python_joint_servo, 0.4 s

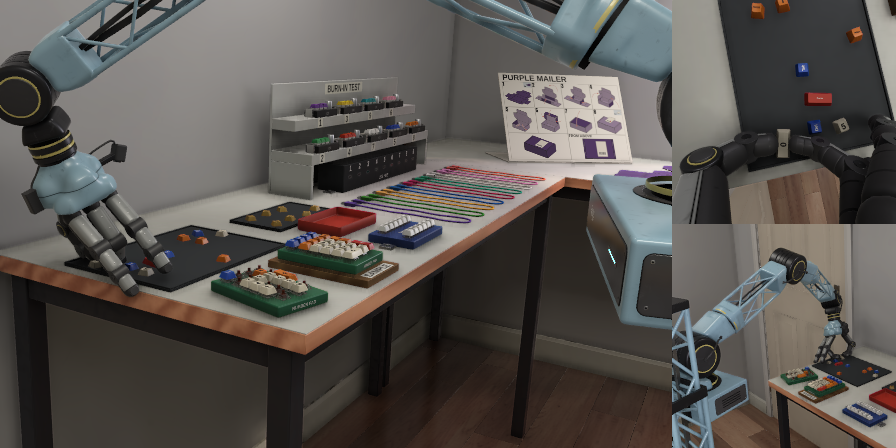R joints 8 61 18 67 -35 71 -131, 853 -63 5, -20 -32 -93, -87 50 2, 11, tips 0 -19 157, 30 112 166, 0 15 160, -30 117 163. Torso joints 454. Camera 286 900 340, 21 -95 -24, -97 -23 4
arm.servo_j([0.131, 1.069, 0.306, 1.164, -0.615, 1.245, -2.278])
arm.gripper.move(0.011)
arm.move_thumb(0.000, -0.019, 0.157)
arm.move_index(0.030, 0.112, 0.166)
arm.move_middle(0.000, 0.015, 0.160)
arm.move_ring(-0.030, 0.117, 0.163)
torso.move(0.454)

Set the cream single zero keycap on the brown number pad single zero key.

arm.servo_j([0.130, 1.054, 0.306, 1.170, -0.616, 1.254, -2.284])
arm.gripper.move(0.007)
arm.move_thumb(0.000, -0.018, 0.157)
arm.move_middle(0.000, 0.012, 0.159)
arm.move_ring(-0.030, 0.112, 0.167)
